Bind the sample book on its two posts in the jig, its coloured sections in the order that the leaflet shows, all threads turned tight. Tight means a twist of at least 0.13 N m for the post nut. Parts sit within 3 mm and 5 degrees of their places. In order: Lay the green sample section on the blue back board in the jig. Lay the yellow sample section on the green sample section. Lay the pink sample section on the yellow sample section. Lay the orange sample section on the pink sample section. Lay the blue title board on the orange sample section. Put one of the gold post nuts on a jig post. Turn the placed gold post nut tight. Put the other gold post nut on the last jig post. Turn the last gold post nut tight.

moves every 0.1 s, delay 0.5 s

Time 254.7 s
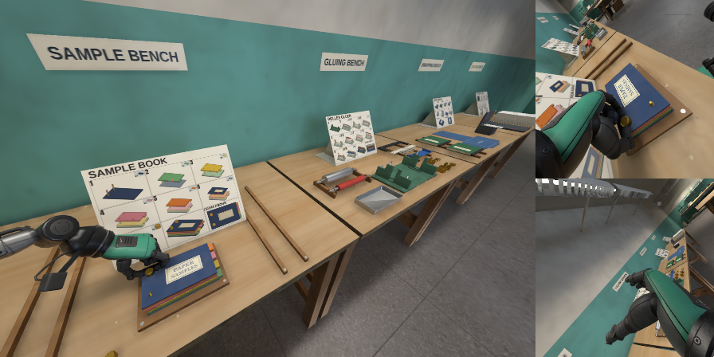C532 R576471273449492586585480549096t515488623i521606624m504606625r487607622l472604602e626546245 L423621321501600500409500458007t518469606i518438608m506455570r490459562l479459556e373544240

Lt497490496i503509496
Lt497489497i502510496
Li501510496
Li499510496
Lt497500499i502501499
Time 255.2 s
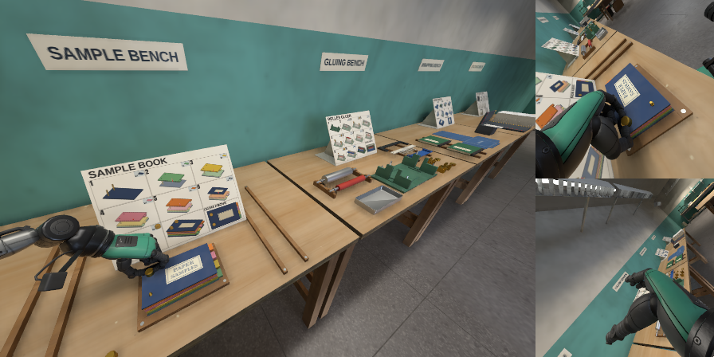C532 R576471273449492586585480549096t515488623i521606624m504606625r487607622l472604602e626546245 L423621321501600500409501458005t516468607i520439608m506455570r490459562l479459556e373544240

Lt495503499i503498499
Li503497499
Lt502504500i499496500
Lt508504500i493495500
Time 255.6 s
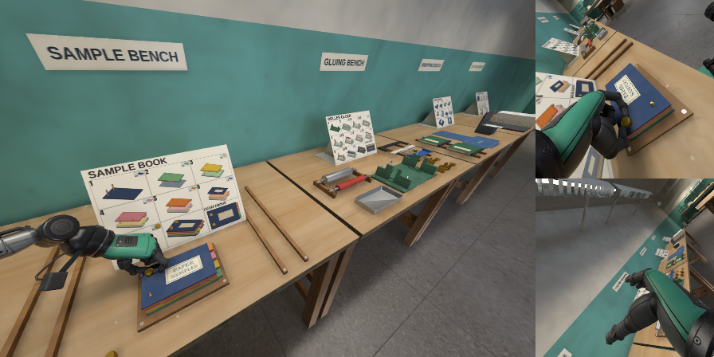C532 R576471273449492586585480549096t515488623i521606624m504606625r487607622l472604602e626546245 L423621321501600500409501458001t509465607i526441609m506455570r490459562l479459556e373544240

Lt512504500i489495500
Lt511502500i491498500
Lt507499499i495502499
Lt503494498i500508498
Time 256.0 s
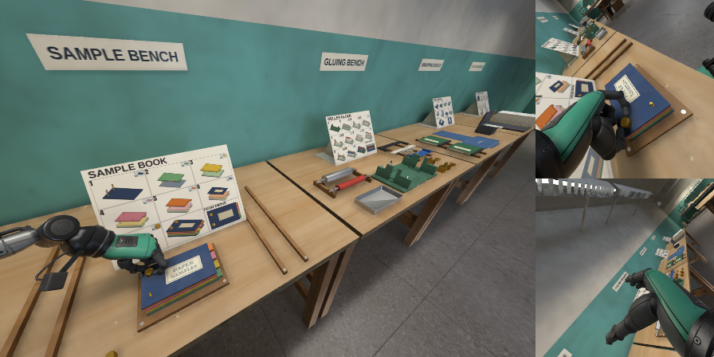C532 R576471273449492586585480549096t515488623i521606624m504606625r487607622l472604602e626546245 L423621320501600500409500458003t505466606i529440608m506455570r490459562l479459556e373544240

Lt501491498i501511497
Lt499491498
Lt498492498i501508497
Li502508497
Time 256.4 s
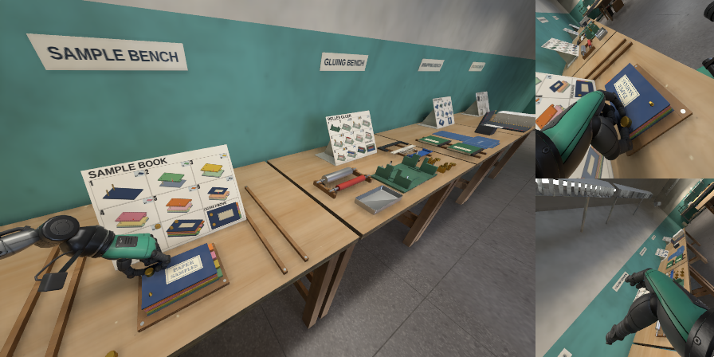C532 R576471273449492586585480549096t515488623i521606624m504606625r487607622l472604602e626546245 L423621320501600500409500458010t516470606i519434608m506455570r490459562l479459556e373544240

Lt498491497i503508497
Lt497491496
Lt497490496i503509496
Lt498490496i503510496
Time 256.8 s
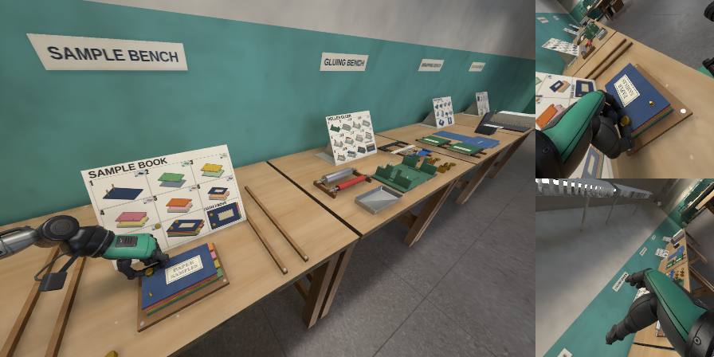C532 R576471273449492586585480549096t515488623i521606624m504606625r487607622l472604602e626546245 L423621321501600500409501458006t517468607i518439608m506455570r490459562l479459556e373544240

Lt499490496
Lt499489496i500510496
Lt497499500i502502499
Lt496502500i503499499
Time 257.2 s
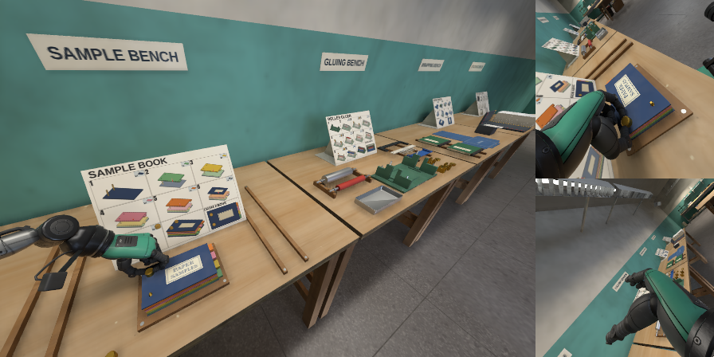C532 R576471273449492586585480549096t515488623i521606624m504606625r487607622l472604602e626546245 L423621321501600500409501458005t513467607i521439608m506455570r490459562l479459556e373544240

Lt496504500i504498499
Lt500504500i501497500
Lt505504500i495495500
Lt511504500i490495500
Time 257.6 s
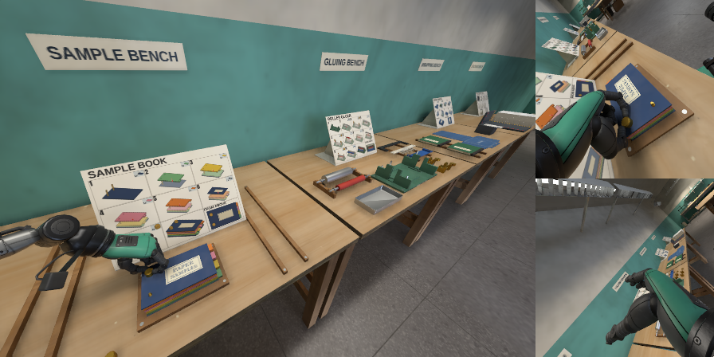C532 R576471273449492586585480549096t515488623i521606624m504606625r487607622l472604602e626546245 L423621321501600500409500458001t509464606i526441608m506455570r490459562l479459556e373544240

Lt512503500i489496500
Lt508500500i493500500
Lt504496499i498505499
Lt501492498i501510498
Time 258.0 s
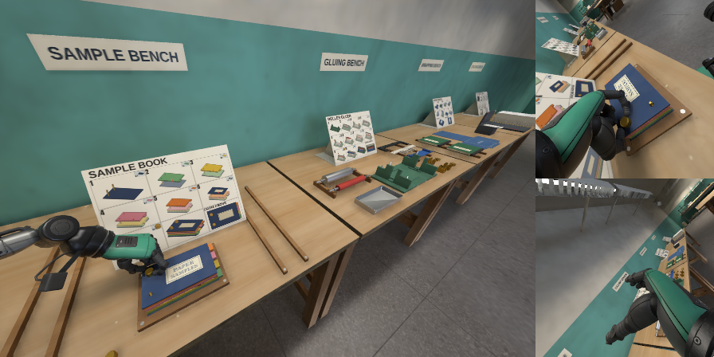C532 R576471273449492586585480549096t515488623i521606624m504606625r487607622l472604602e626546245 L423621320501600500409500458005t506468606i529439608m506455570r490459562l479459556e373544240

Lt501490497i502510497
Lt498492497i501508497
Lt498492497i501508497
Lt498492497i502508497
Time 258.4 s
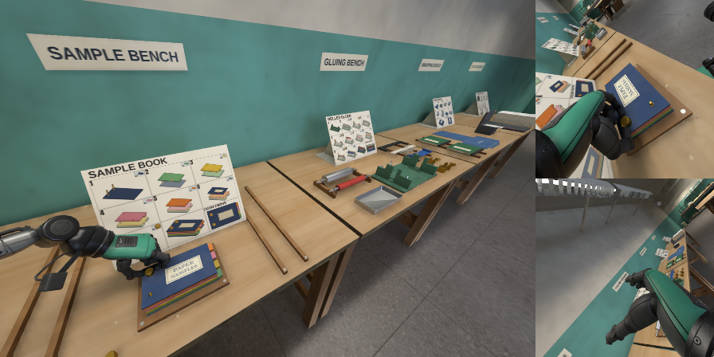C532 R576471273449492586585480549096t515488623i521606624m504606625r487607622l472604602e626546245 L423621320501600500409500458010t518470606i518435608m506455570r490459562l479459556e373544240

Lt498491496
Lt497490496i503509496
Lt497490496i503509496
Lt498490497i503510496
Lt499489497
Li499510496
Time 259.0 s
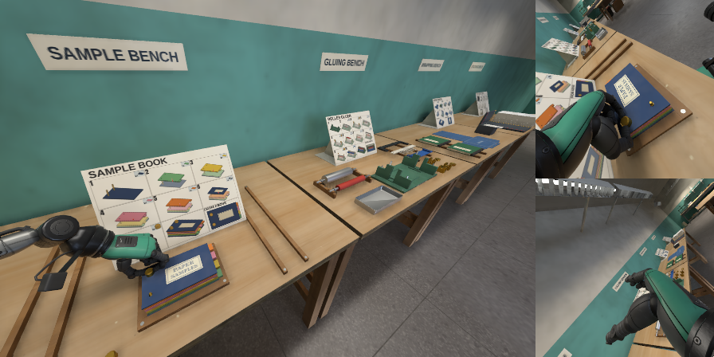C532 R576471273449492586585480549096t515488623i521606624m504606625r487607622l472604602e626546245 L423621321501600500409501458006t516468607i519439608m506455570r490459562l479459556e373544240

Lt497501500i503500500
Lt496504499i504498499
Li502497499
Lt503505500i498495499
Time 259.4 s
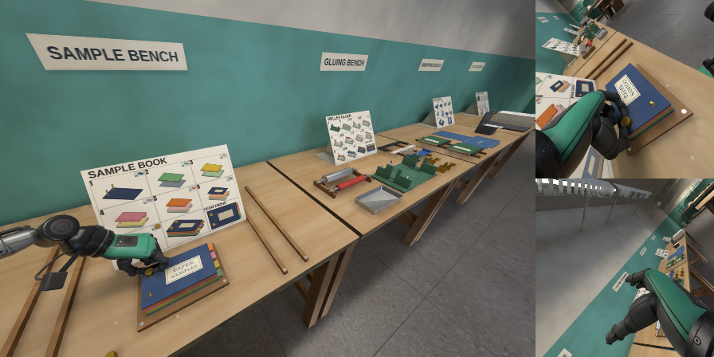C532 R576471273449492586585480549096t515488623i521606624m504606625r487607622l472604602e626546245 L423621321501600500409501458003t510466607i524440608m506455570r490459562l479459556e373544240

Lt509504500i492495500
Lt512503500i489496500
Lt510501500
L500500500t506498499i496503499
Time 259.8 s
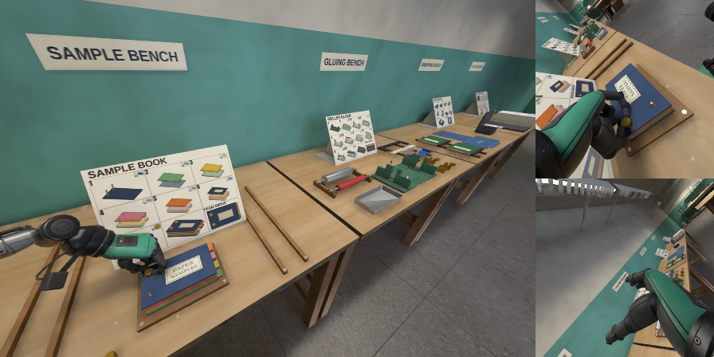C532 R576471273449492586585480549096t515488623i521606624m504606625r487607622l472604602e626546245 L424621321501600500409500458001t506464606i529441608m506455570r490459562l479459556e373544240

Lt502494498i500508498
Lt500490497i501511497
Lt498491498
hold
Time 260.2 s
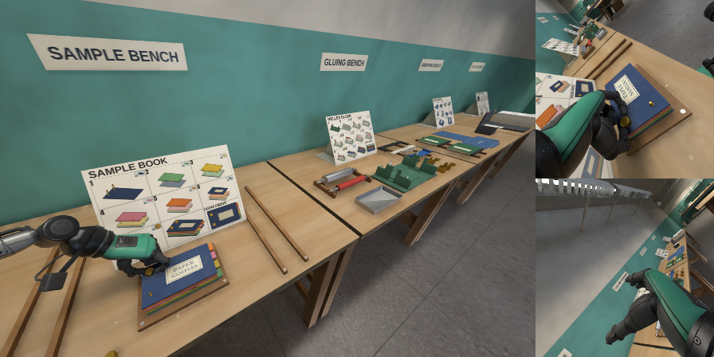C532 R576471273449492586585480549096t515488623i521606624m504606625r487607622l472604602e626546245 L423621320501600500409500458010t513470606i522435608m506455570r490459562l479459556e373544240

Lt498492497i502508497
Lt498491497i503508497
Lt498491496
Lt497490496i503509496
